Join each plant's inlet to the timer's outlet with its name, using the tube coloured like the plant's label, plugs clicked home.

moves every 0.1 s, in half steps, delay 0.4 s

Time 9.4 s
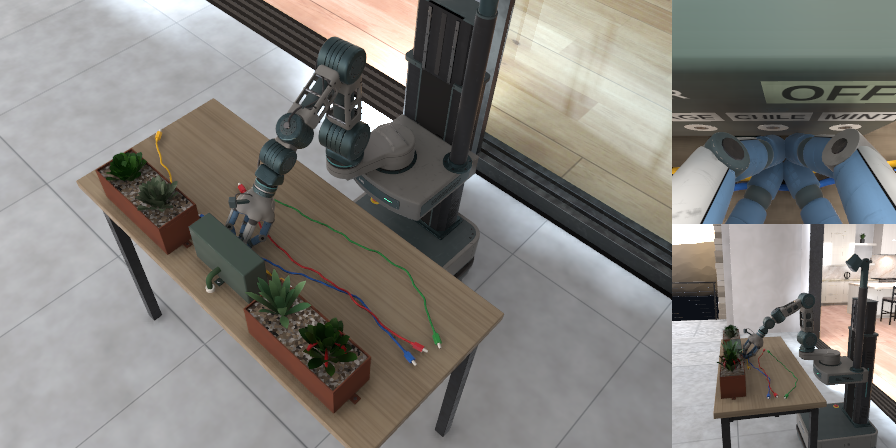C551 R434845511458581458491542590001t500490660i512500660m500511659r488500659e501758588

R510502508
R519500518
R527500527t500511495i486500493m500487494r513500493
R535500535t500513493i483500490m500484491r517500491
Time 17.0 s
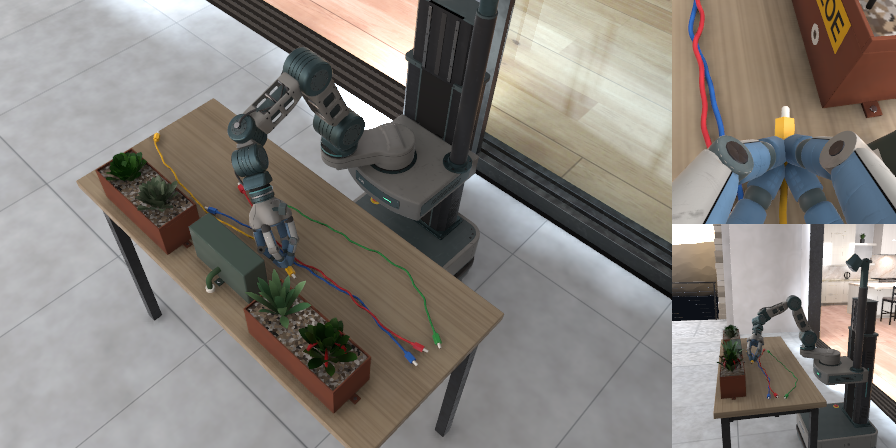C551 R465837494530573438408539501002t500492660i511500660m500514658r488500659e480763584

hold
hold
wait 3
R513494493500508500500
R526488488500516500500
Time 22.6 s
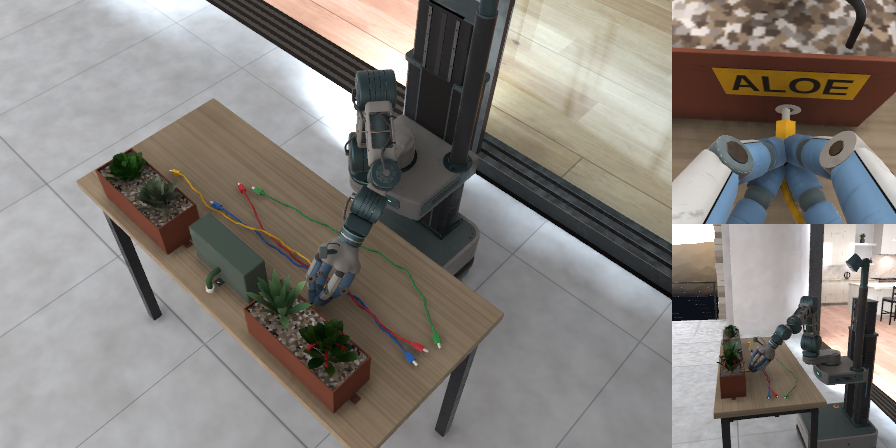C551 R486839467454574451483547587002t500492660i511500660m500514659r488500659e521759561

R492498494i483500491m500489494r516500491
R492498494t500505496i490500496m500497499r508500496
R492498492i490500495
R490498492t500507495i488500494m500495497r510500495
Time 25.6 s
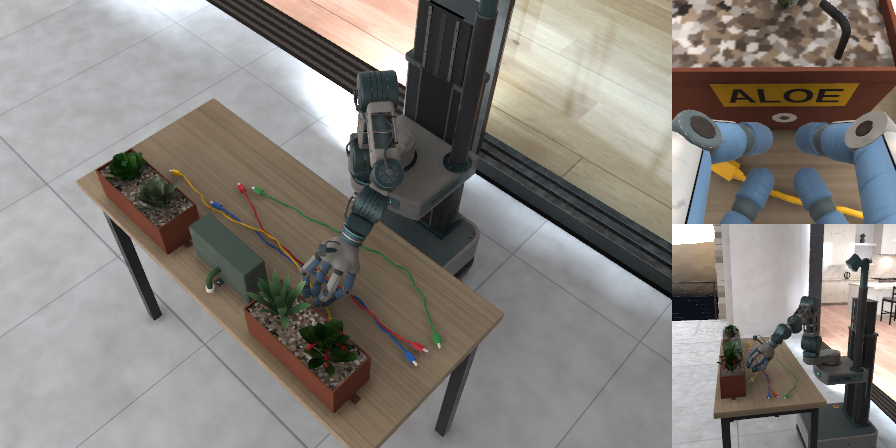C551 R485837466452573452487549586029t500476657i524500658m500524657r476500658e522759561

R523500509500488502500
R516500507502476501500
R506500507502468501500
R505498505503466503500
R507498504503464503500
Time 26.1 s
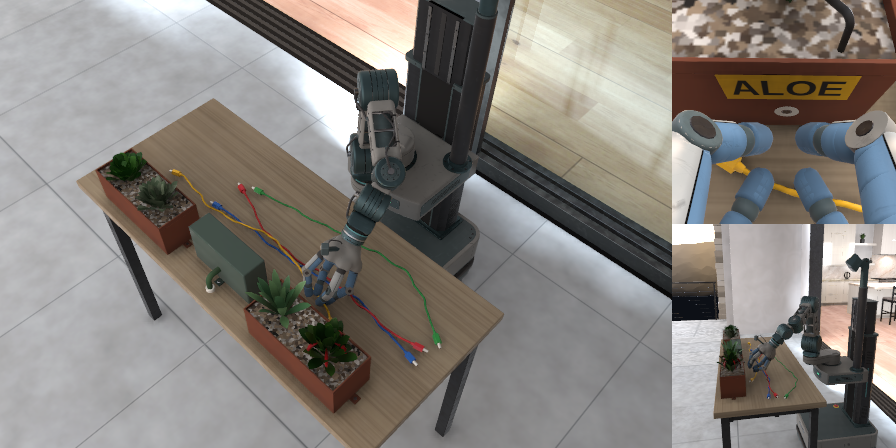C551 R488837468453573450483548586030t500475657i525500658m500524657r475500658e523759563

R507500504502464501500
R503500505500466502500
R505500503501466504500
R509500504501470504500
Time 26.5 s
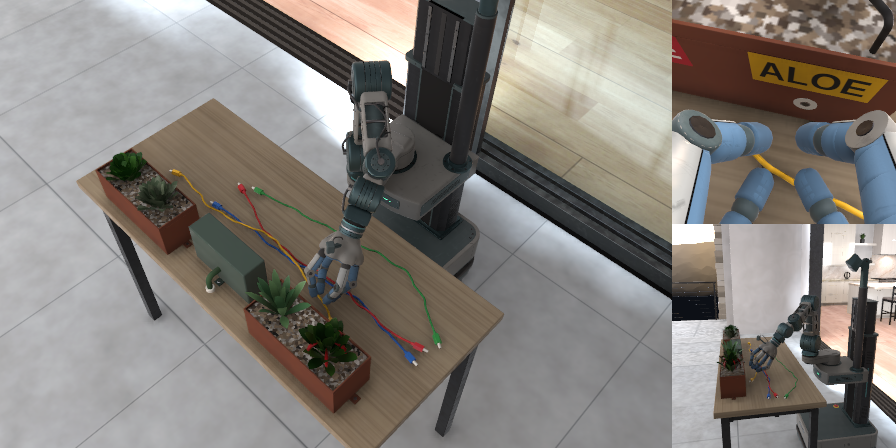C551 R490837468465573441461545580030t500475657i525500658m500525657r475500658e518758570

R512500507500476502500
R512500505500484500500
R505500503
hold
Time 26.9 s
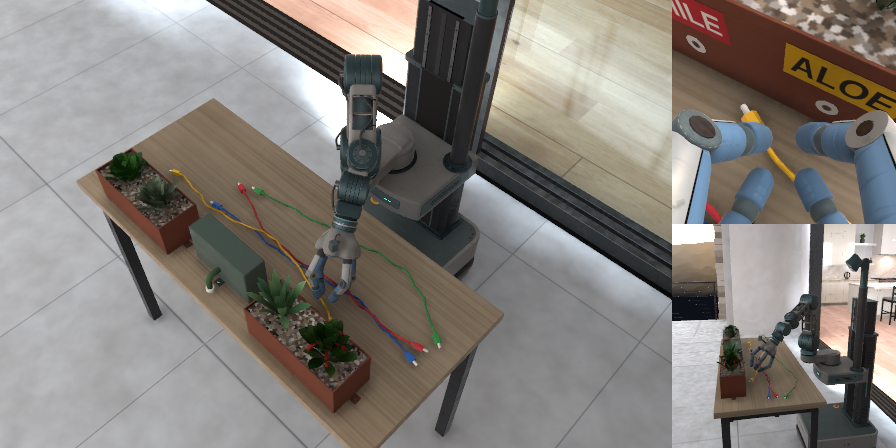C551 R492837469478573435442543569030t500475657i525500658m500525657r475500658e513758576

hold
R500500500
R499502496
R498506490
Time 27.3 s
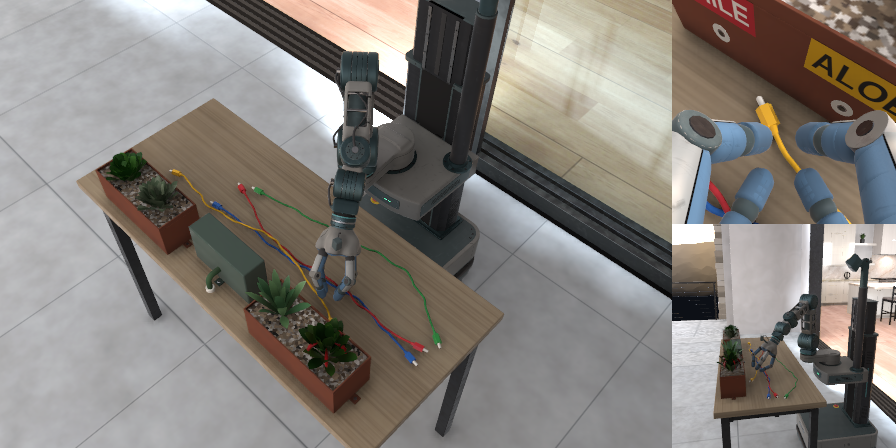C551 R494837470482573433437543564030t500475657i525500658m500525657r475500658e512758577

R495512481496498501500
R494520475492496502500
R494524473492496502500
R494526473492498500500
R495526479494498499500
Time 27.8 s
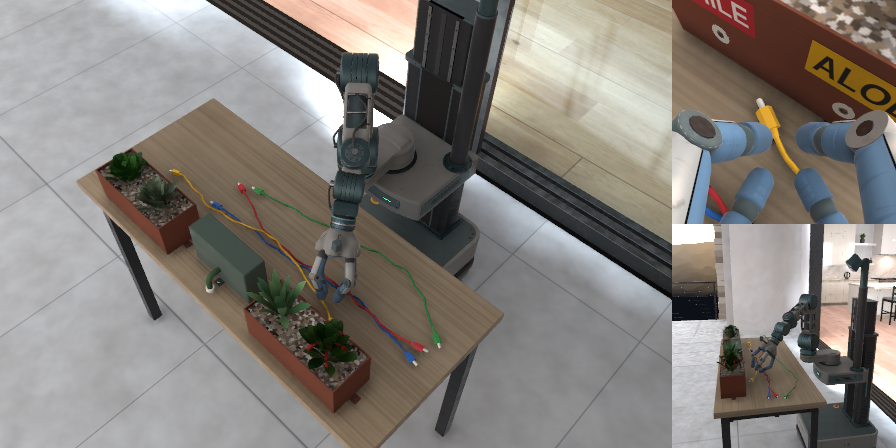C551 R493838468483572433436544563030t500475657i525500658m500525657r475500658e512758575

R497524488
R501516498
R506506501
R507502503t500505500i495500500m500496500r505500500
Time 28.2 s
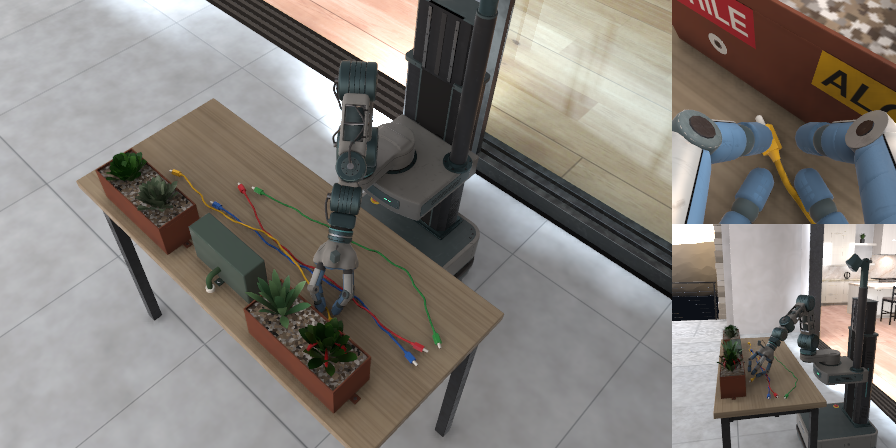C551 R492844462484568429435547560030t500475657i525500658m500525657r475500658e511759568

R504504501
R502506500t500505500i494500500m500496500r505500500
R500508500t500505500i494500500m500496500r505500500
Rt500505500i494500500m500496500r504500500
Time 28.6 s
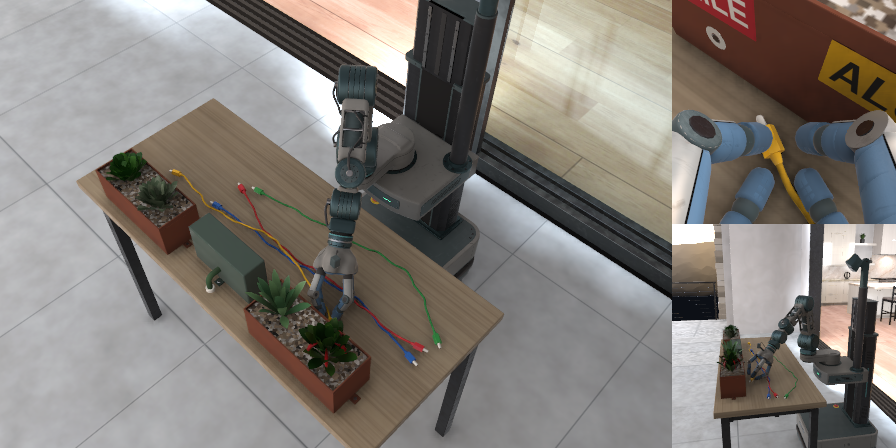C551 R493846461484568428435547559029t500476657i524500658m500524657r477500657e511759566

Rt500505500i494500500m500496501r504500501
R500502500t500505500i494500500m500496501r504500501
Rt500505500i494500500m500496500r505500500
Rt500505500i494500500m500494500r506500500
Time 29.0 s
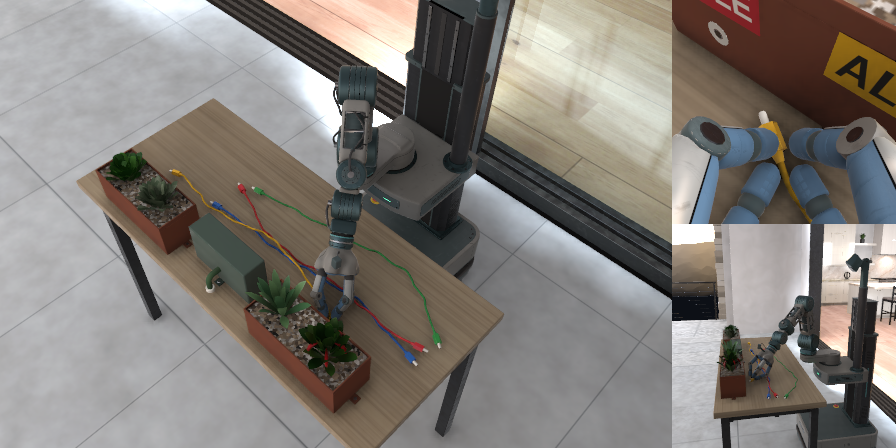C551 R493847462484568428435547559016t500483657i517500658m500518657r484500657e511760565

Rt500505500i494500499m500494499r507500499
R500498500t500506499i493500499m500493499r507500499
R500494498t500507499i492500499m500498499r504500499
R500486498t500508498i491500498r504500498
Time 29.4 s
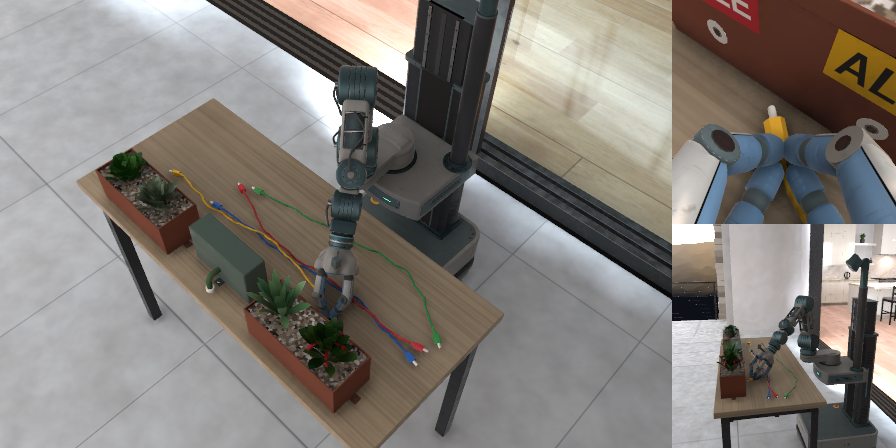C551 R493847462484568428435547559008t500488658i511500659m500515658r487500659e511760565

R500474500t500509498
R500464502t500508496i489500494m500489496r512500495
R502456501t500511493i484500491m500484493r517500492
R502464500t500514492i480500489m500481491r520500490
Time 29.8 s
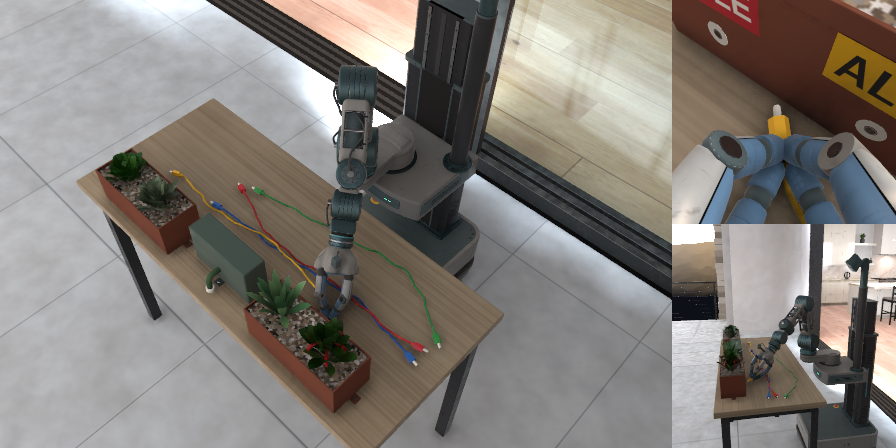C551 R493846462484568428435547559006t500490660i510500661m500515659r487500660e511759566

R500482500i480500489
hold
hold
hold
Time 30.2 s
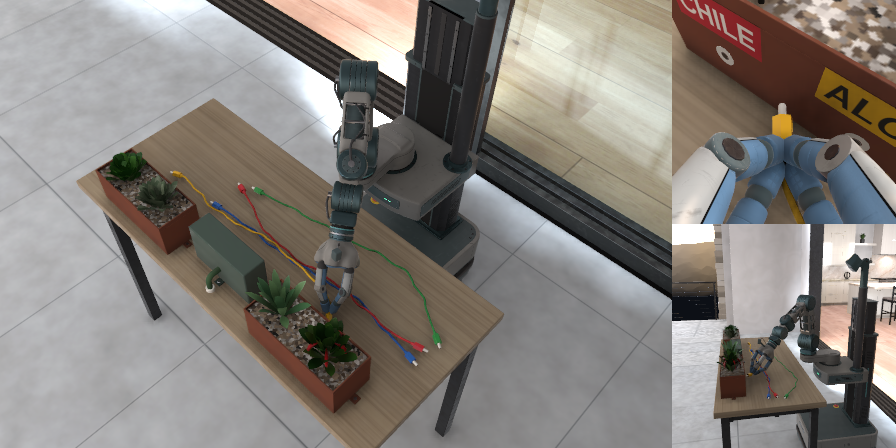C551 R493838462484568428435547559004t500490660i509500660m500513659r488500660e512759571

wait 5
R500498500500502500500
R502498510502512500500
R507498519501524498500
R507498521503532497500
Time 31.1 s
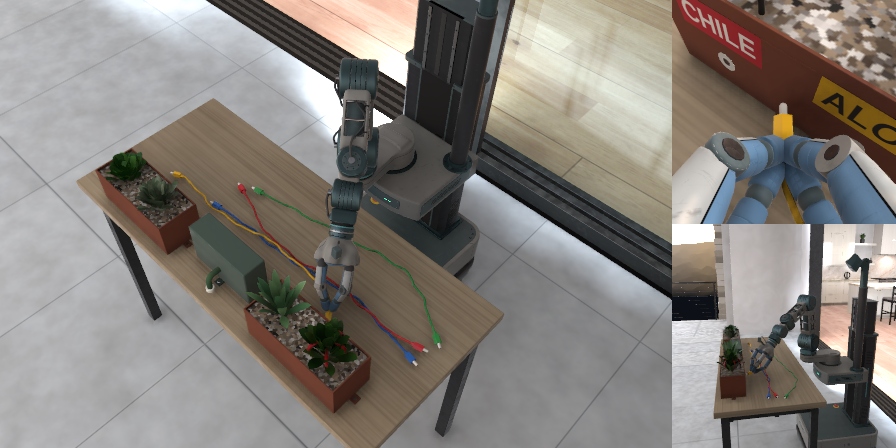C551 R493837462484568428435547559003t500490660i509500660m500513659r489500660e512758571

R507498521503536495500
R507498521503538495500
R505496521503538495500
R503498520503538495500
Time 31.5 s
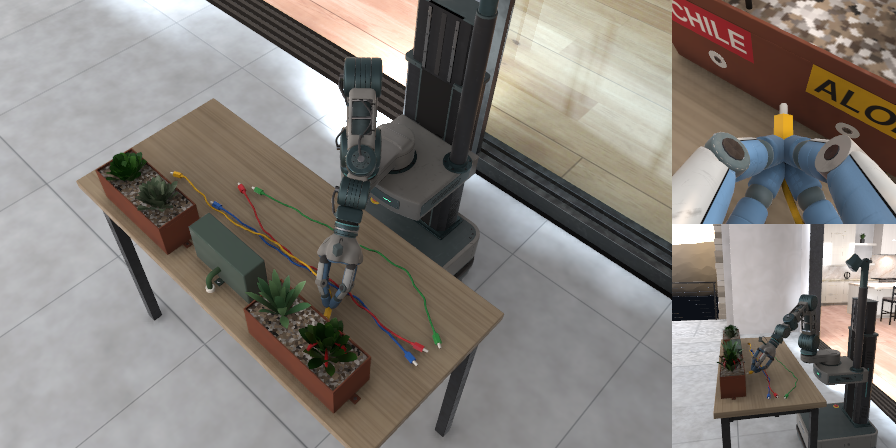C551 R494837465475569432445547569003t500490660i509500660m500513659r489500660e516758572

R500500518503538495500
R492504516501536496500e515502476
R482506512501530496500
R472510496501518496500
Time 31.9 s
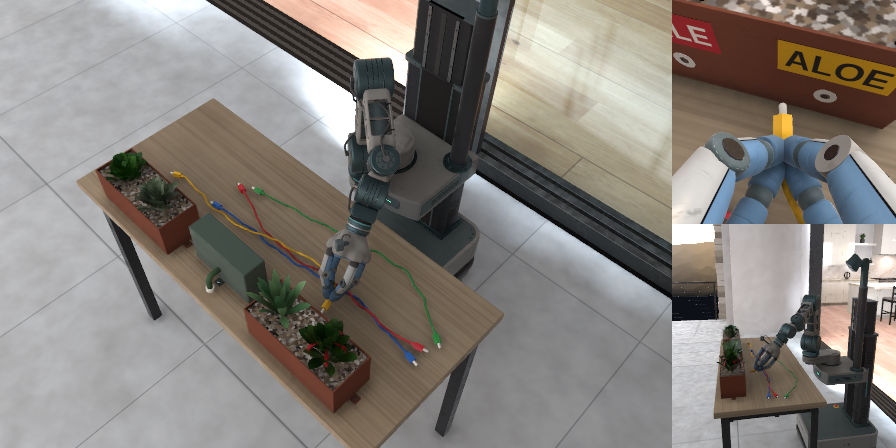C551 R494837470460572443468548582003t500490660i509500660m500513659r489500660e522758570

R475510481
R482508484500502500500
R493502496
R500498500
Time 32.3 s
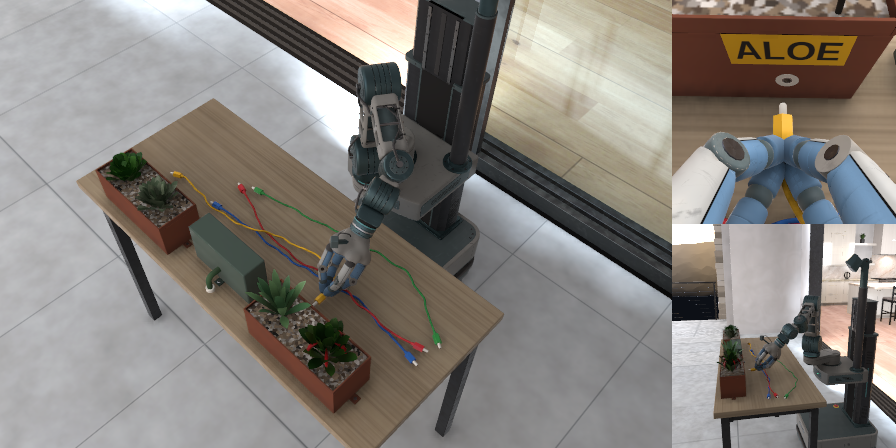C551 R491838472452574453488548587003t500490660i509500660m500513659r489500660e524759565

hold
hold
hold
hold
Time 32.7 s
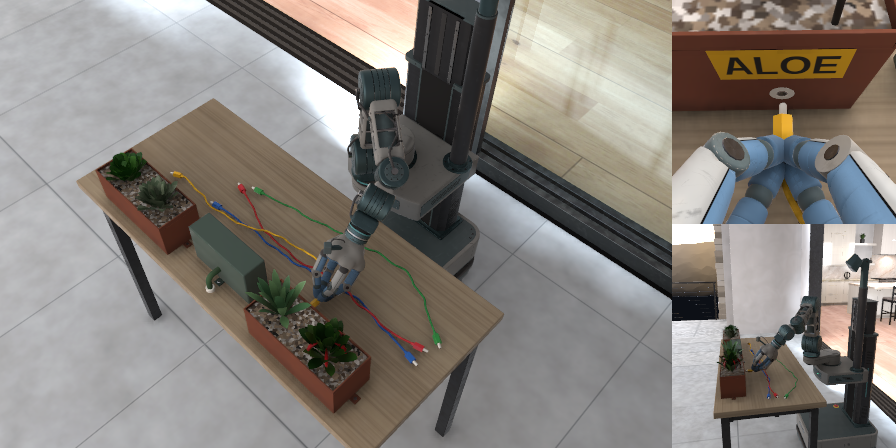C551 R489839470452574453489548587003t500490660i509500660m500513659r489500660e523759562

R502500500
hold
hold
hold
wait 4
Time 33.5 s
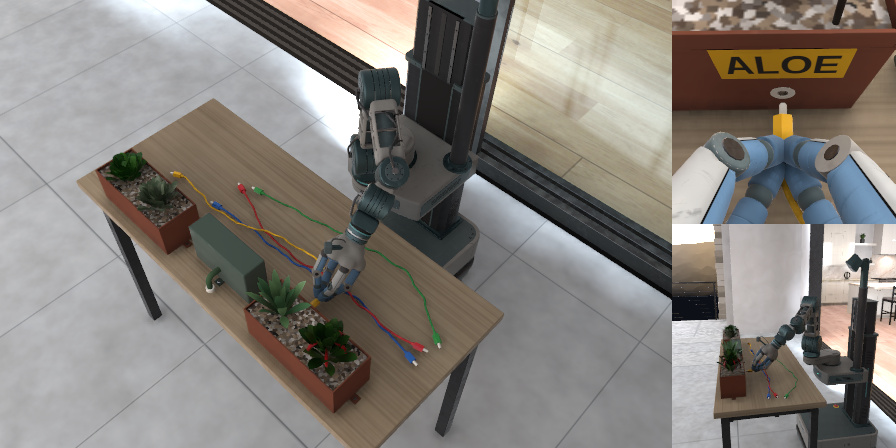C551 R489839470452574453488548587003t500490660i509500660m500513659r489500660e523759562

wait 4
R498498499
R495498495
R492500494
R492502494
R492500494
R492498494
R492498494
R495500495
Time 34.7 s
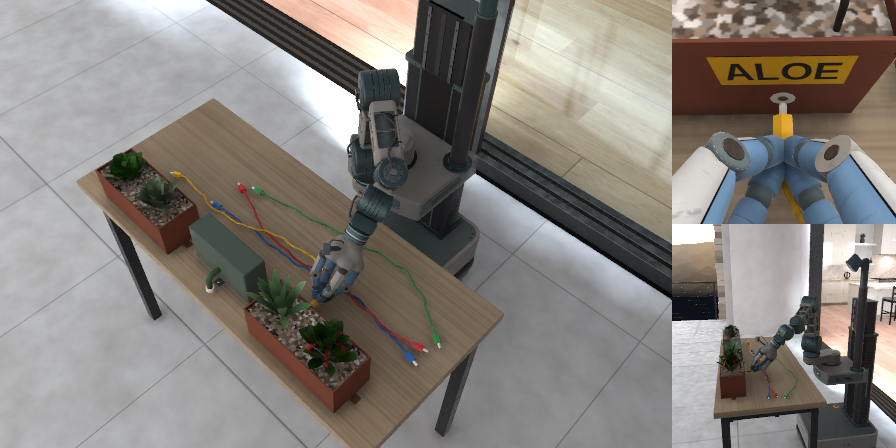C551 R488839469452574453488548587003t500490660i509500660m500513659r489500660e523759561

R495500497
R497500497
hold
hold
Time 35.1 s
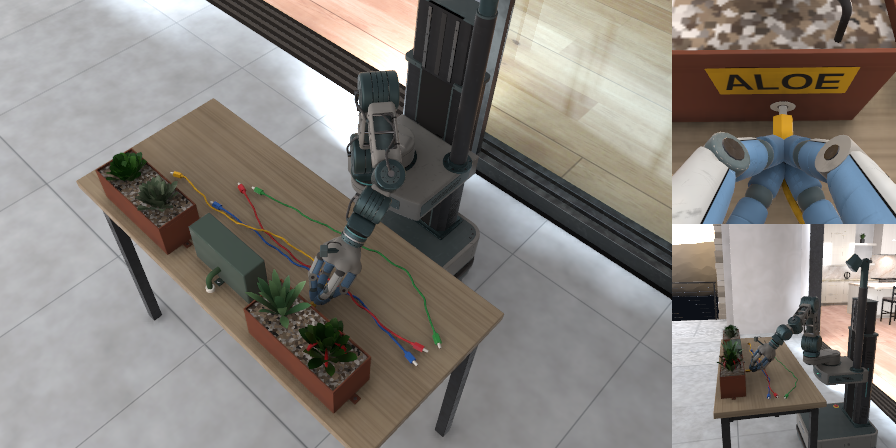C551 R486839468452574453488548587003t500490660i509500660m500513659r488500660e523759560

hold
hold
hold
hold
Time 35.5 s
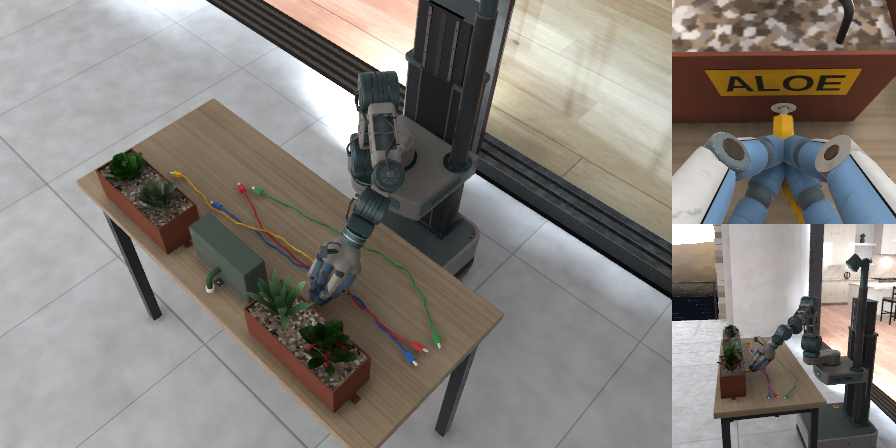C551 R486839467452574453488547587003t500490660i509500660m500513659r488500660e523759560

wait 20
R495500497
R492498494
R490498492
R492498494
R495498495
hold
R495500495
hold
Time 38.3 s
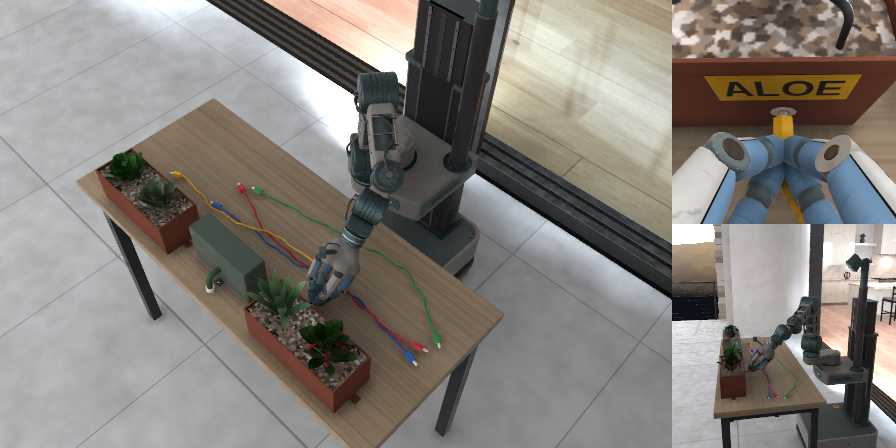C551 R485839467452574453489547587003t500490660i509500660m500513659r488500660e522760559

hold
hold
hold
hold
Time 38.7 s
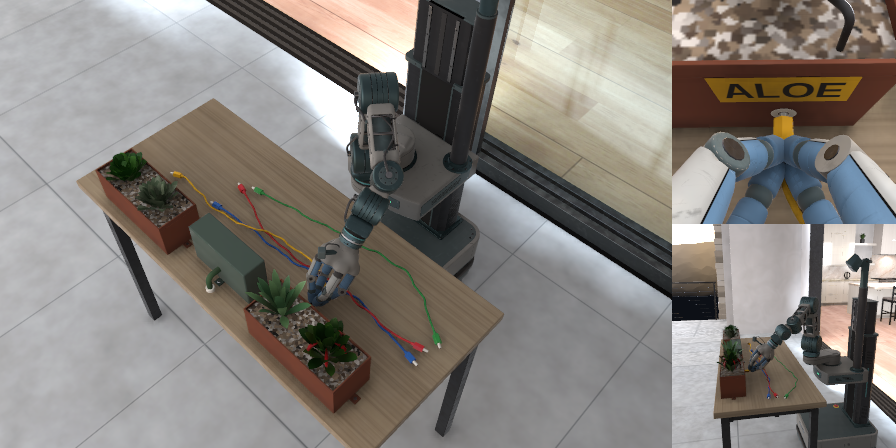C551 R485839466452574453489547587003t500490660i509500660m500513659r488500660e522760559

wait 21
R493500496
R490500492
R487498489
R487498487
R485498487
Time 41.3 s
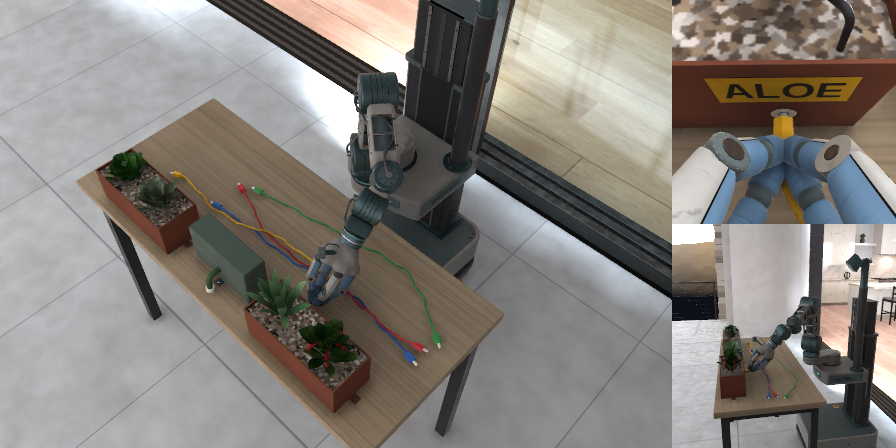C551 R485839466452574454489547587003t500490660i509500660m500513659r488500660e522760559

R485500487
R482496486
R480496484
R480498484r519500490
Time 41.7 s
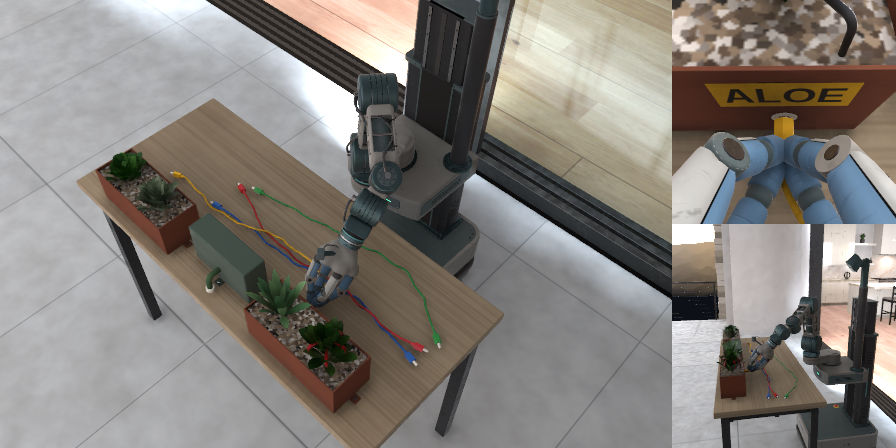C551 R484839465452575454488547588003t500490660i509500660m500513659r488500660e522760558

R487500489
R487500489499500502500
R498502499500500500500
R498502499498500500500t500510495i486500493m500489495r513500494
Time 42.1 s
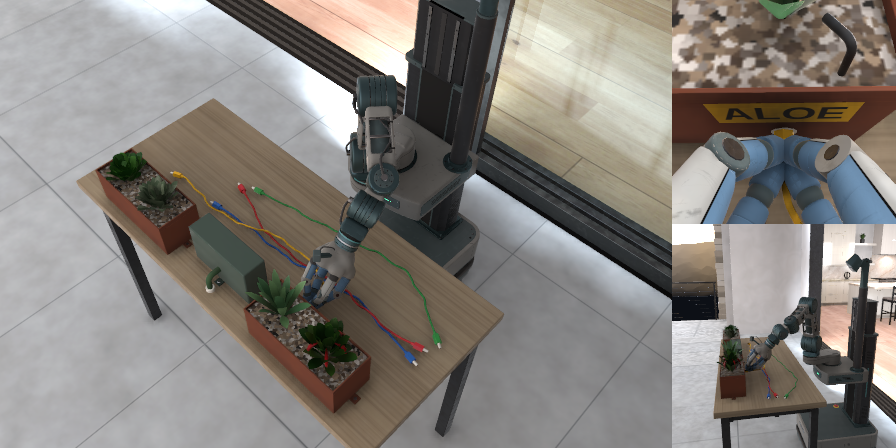C551 R483838464452575454488547587002t500490660i509500660m500512659r489500660e521760557

Rt500507496i489500494m500492496r510500495
Ri490500494
Rr509500495
Rt500507496m500493496
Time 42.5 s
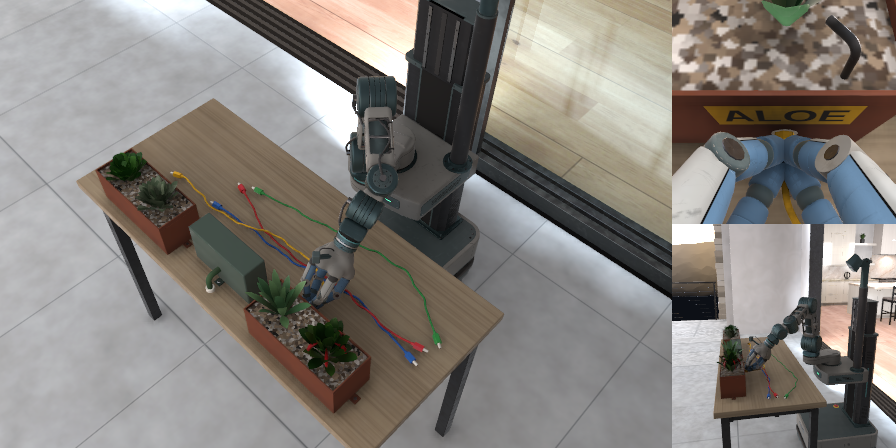C551 R483838463453575454488546588002t500490660i509500660m500512659r490500660e521760557

hold
Ri490500495
R498500500499502502500t500506497
R501500504i491500495
R503500505
R503500505r509500496
R503500503t500505496i491500495r508500495
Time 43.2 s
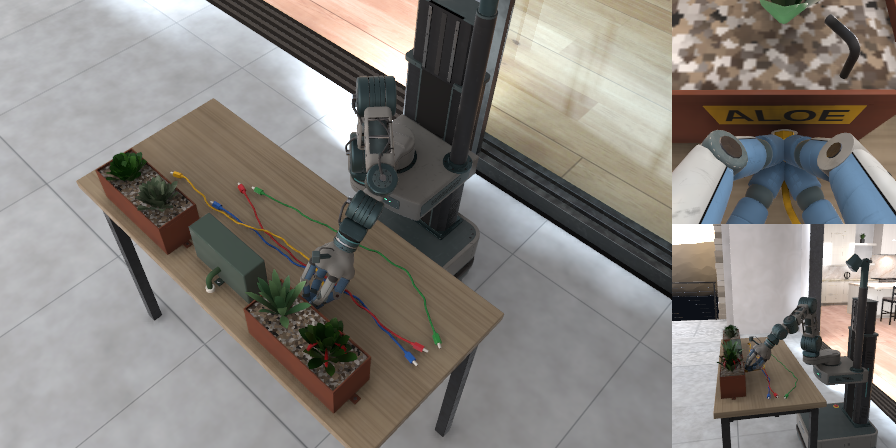C551 R482838463452575453488547588003t500490659i510500660m500512658r489500659e521760557

Rt500507496i489500494m500491496r511500494
Rt500511494i484500491m500487493r516500491
R500500500t500512494i482500490m500485492r517500491
Rt500506496i490500493m500492494r510500493
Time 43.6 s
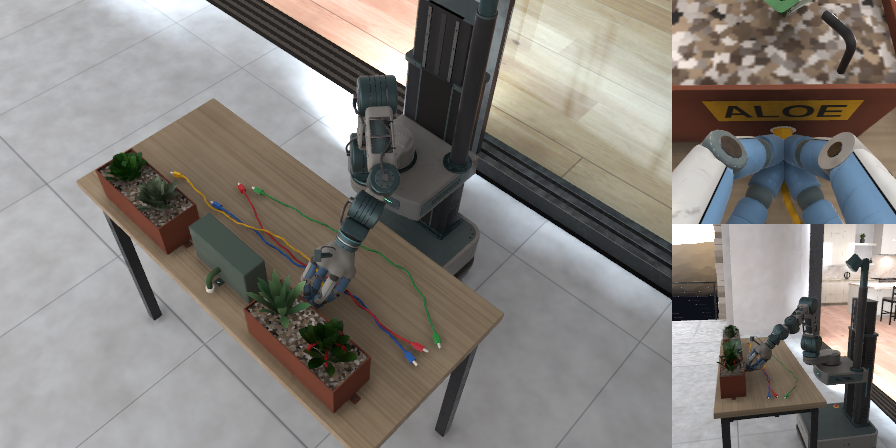C551 R483838464451574453488547587003t500490659i510500660m500512658r489500659e522760558

Rt500494498i504500497m500504498r496500497
Rt500487499i515500499m500512500r487500499
Rt500486500i515500499m500512500r487500500
Rt500491501i511500500m500509501
hold
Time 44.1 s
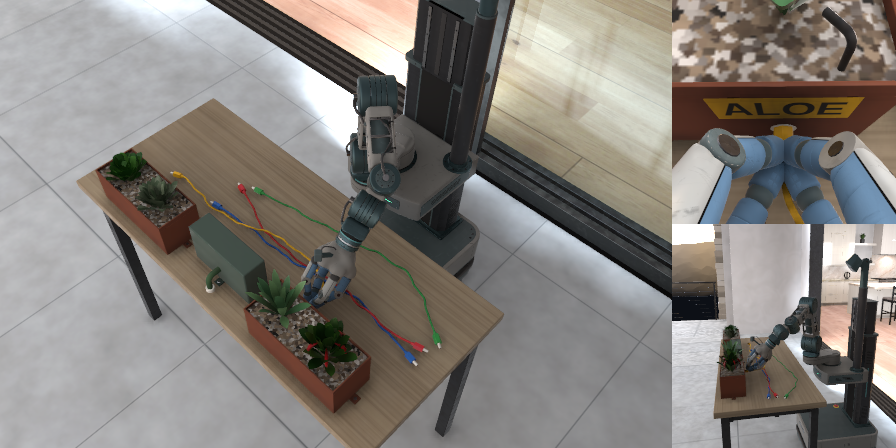C551 R483838464451574453488547587005t500488657i510500658m500512657r489500658e522760557

Ri501500500
hold
hold
R500498502t500501500i499500500
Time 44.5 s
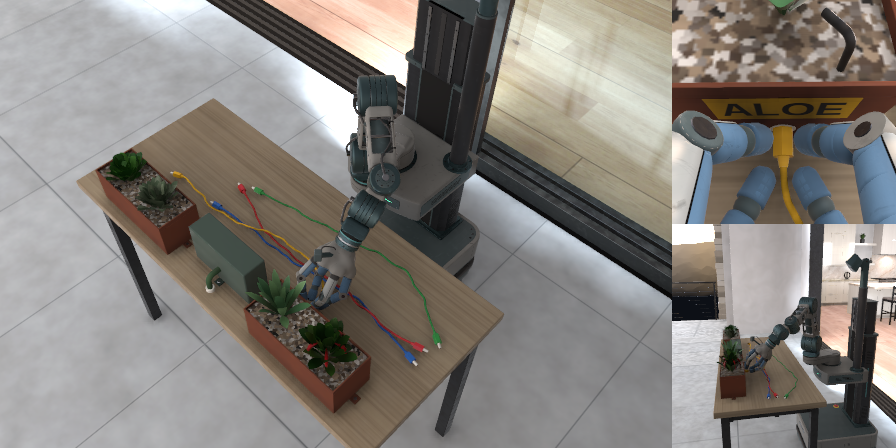C551 R483838464451574453488547587029t500475658i525500657m500524657r476500658e522760558

R506484509
R507470521
R495462548500502500500
R476462571500506500500
R458474584500514500500
R444488585500522500500
R436496585500526500500
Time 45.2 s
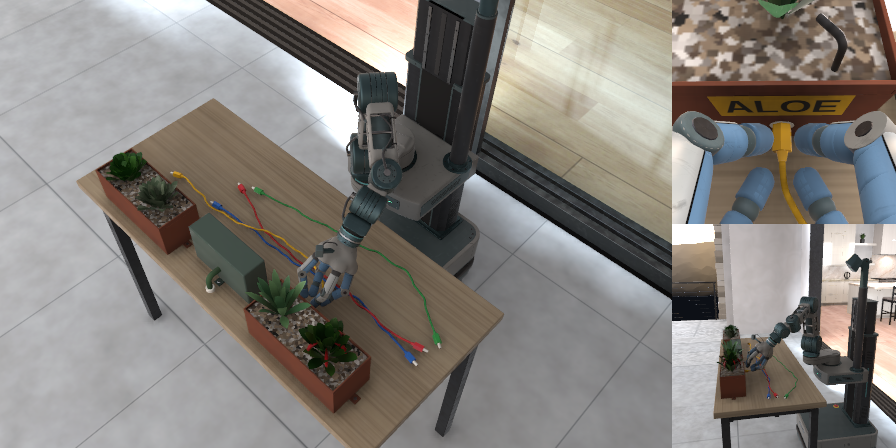C551 R484834468451574453488547587028t500476658i524500657m500524657r476500658e522759564

R433496584500526500500
R432498584500528500500
R431500582502528500500
R431500580502526500500
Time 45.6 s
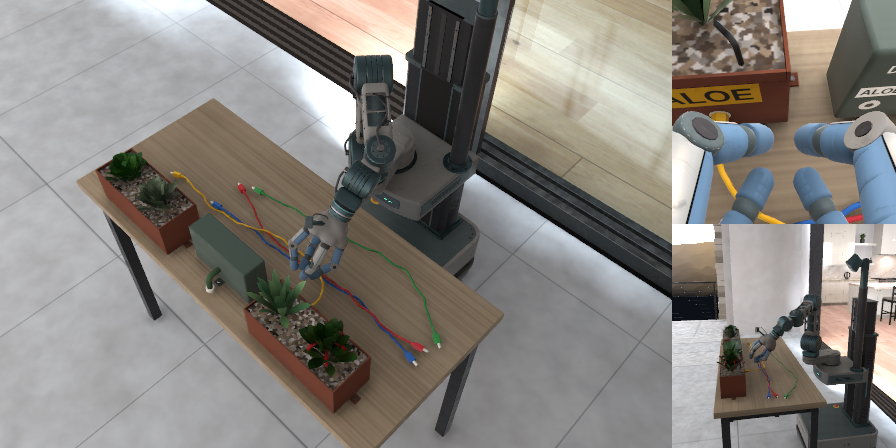C551 R474829485446573459498548588028t500476658i524500657m500524658r476500658e519758578

R428500579500526500500e488502526
R426500577500528500500e487502522
R428500577500528500500e490500517
R428500577500526502500
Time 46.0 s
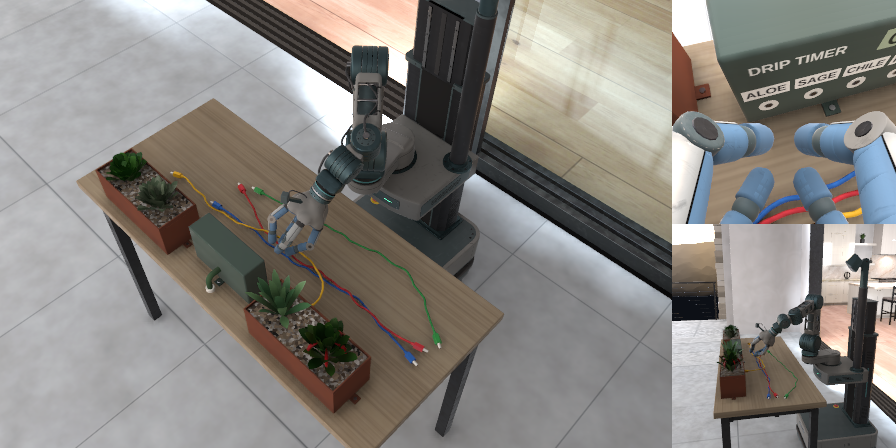C551 R459829504439574470516548586028t500476658i524500657m500524658r476500658e518759586

R428500577500526502500
R428500577500526500500
R428500577500526500500
R426504579500526502500
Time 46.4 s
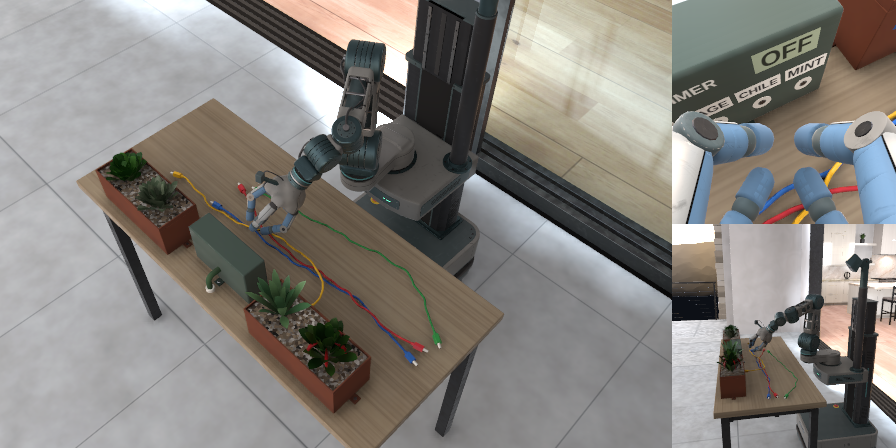C551 R444829521435574482533548581028t500476658i524500657m500524658r476500658e516759590

R428506577500526502500
R430510576500526500500
R430514578500526500500
R430518578500526502500e457498492
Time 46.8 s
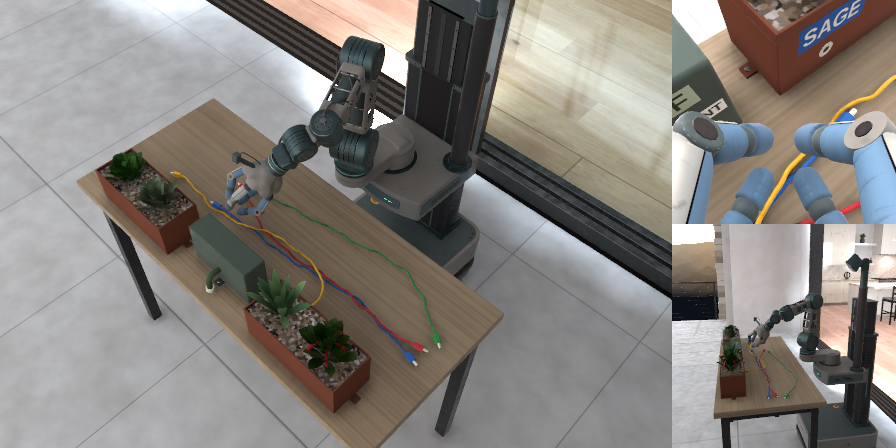C551 R428829538432574496548548573028t500476658i524500657m500524658r476500658e513759591

R430520576500526502500
R433522573500522502500
R438522570500516502500
R452518557
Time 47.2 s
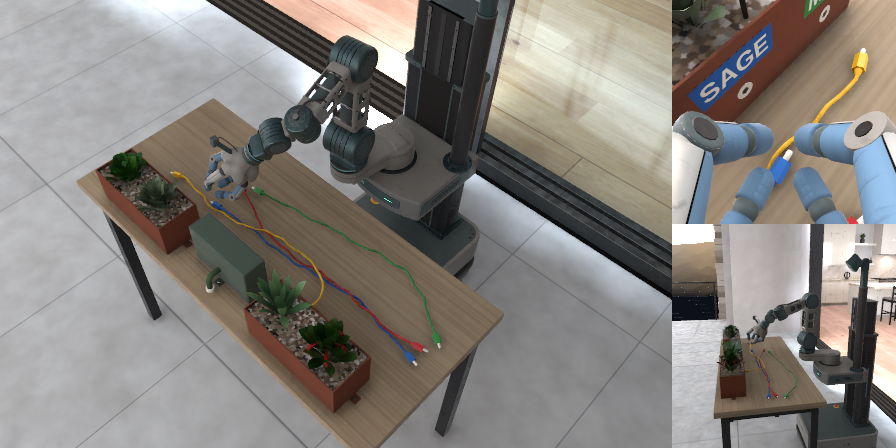C551 R412831555433573509561548563028t500476658i524500657m500524658r476500658e505758589

R466512539498502500500
R484504520
hold
hold
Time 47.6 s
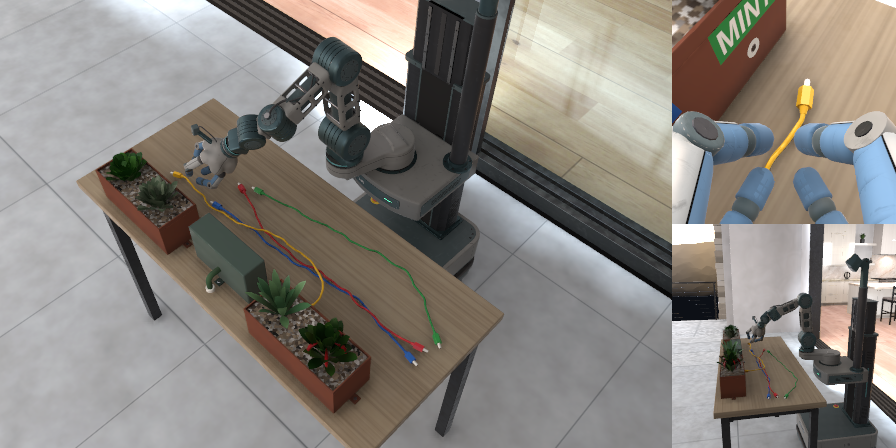C551 R398836571434573519569549553028t500476658i524500657m500524658r476500658e496758588

R501500498
hold
hold
hold
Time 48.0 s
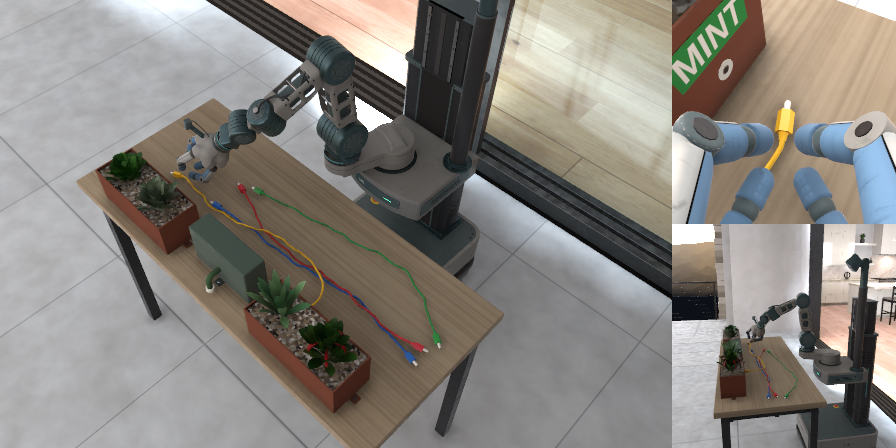C551 R395837575434573518569549553028t500476658i524500657m500524658r476500658e495759589

R500500498
hold
hold
hold
R490508502
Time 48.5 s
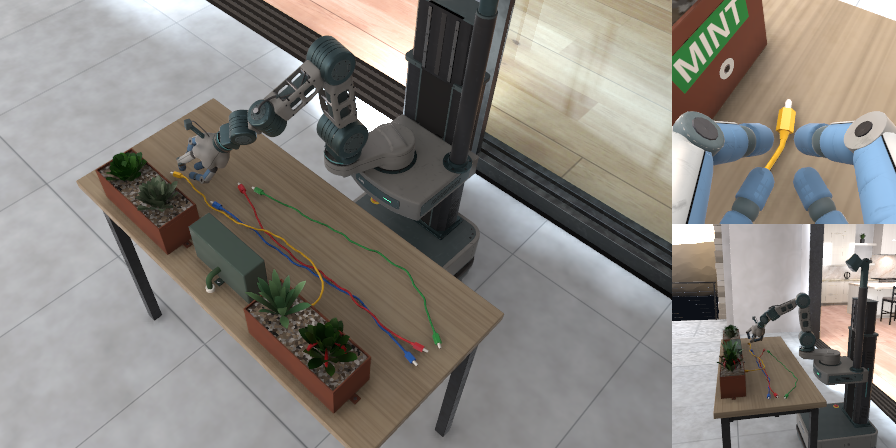C551 R395837575434573518569549553028t500476658i524500657m500524658r476500658e495759589

R479516505502500500500
R471526509
R469530509502500500500
R477532507
R486528503t500505500i495500500m500495500r506500500
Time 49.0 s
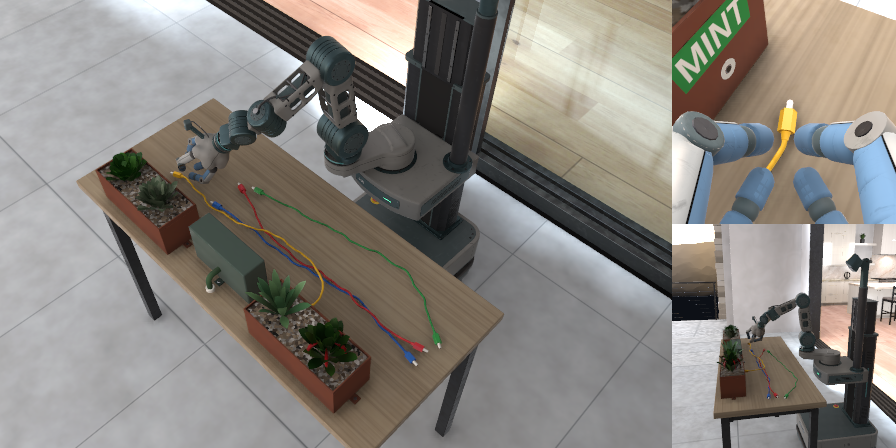C551 R394838575434573519569549553028t500476658i524500657m500524658r476500658e492759588

R496516501
R500508500t500506500i495500500m500495500r506500500
R500504500t500506500i495500500m500495500r506500500
R500506500t500506500i495500500m500495500r506500500
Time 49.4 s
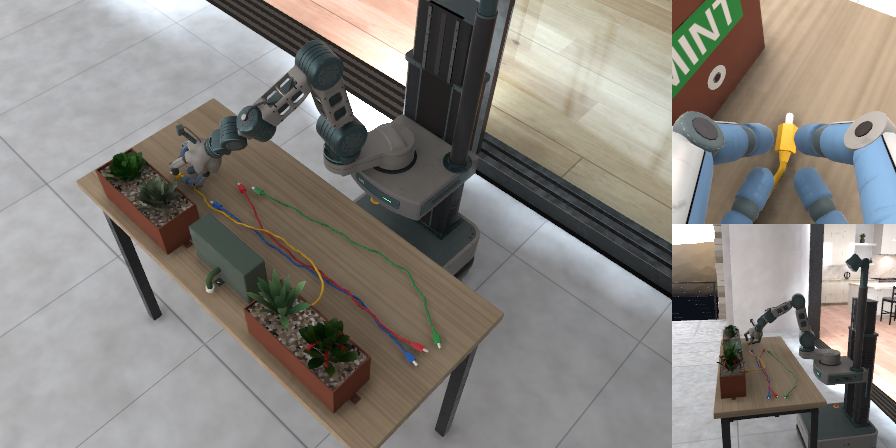C551 R388845576435573520570548554028t500477658i523500657m500524658r476500658e486761586

R500504500t500506500i495500500m500495500r506500500
Rt500506500i495500500m500494500r506500500
Rt500506500i495500500m500494500r507500499
Rt500506500i495500500m500493499r502500499
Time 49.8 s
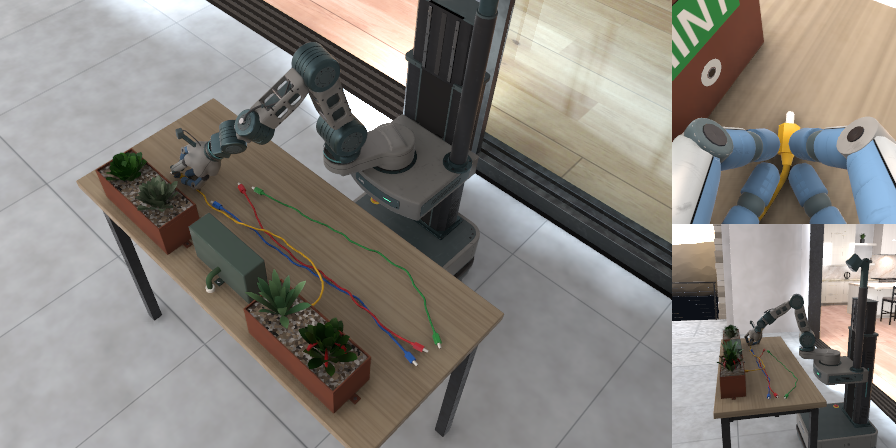C551 R388847577435573520569548554014t500484658i517500658m500517658r483500658e485761585

Rt500507499i494500499r502500498
Rt500508498i493500499m500497498
R500498500i492500499
R500492500i491500498
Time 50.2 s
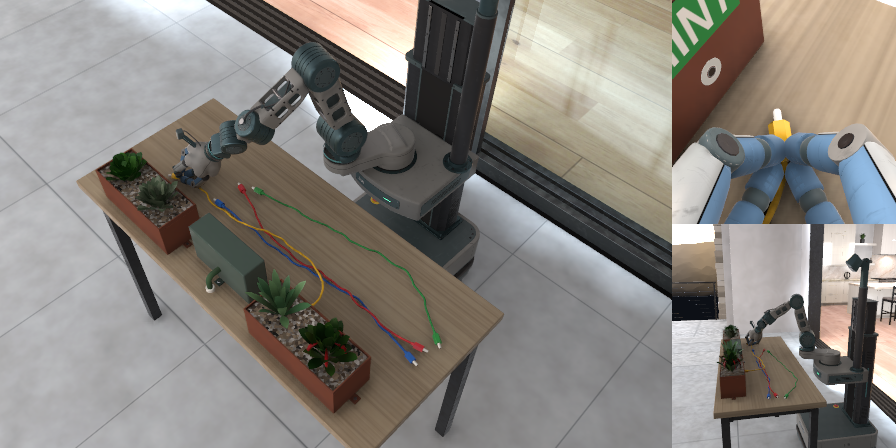C551 R388847576434573520569548554005t500490659i513500658m500514659r486500659e485761585

R500480500t500506497i493500497m500494497r504500498
R500470500t500510495i489500494m500489495r509500496
R500460500t500513493i484500491m500485493r514500493
R500458500t500514492i482500489m500483491r516500492
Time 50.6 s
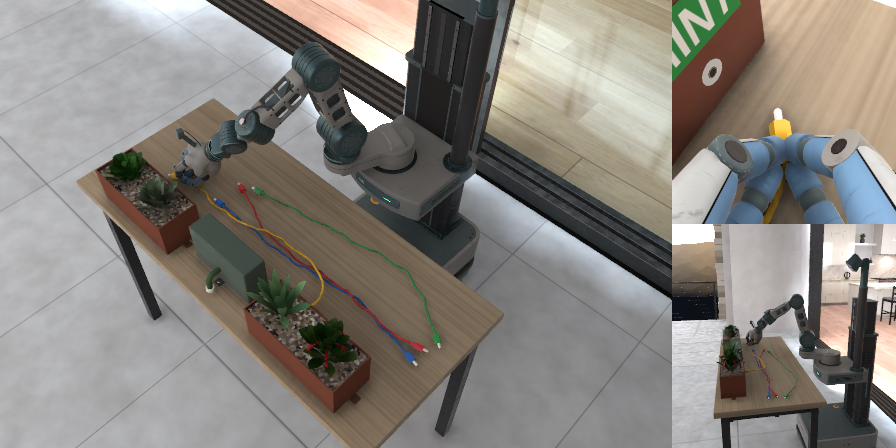C551 R388846576434573520569548554005t500491660i512500660m500515659r485500659e485761586

R500472500m500484492
Ri482500490
Rt500513493
hold
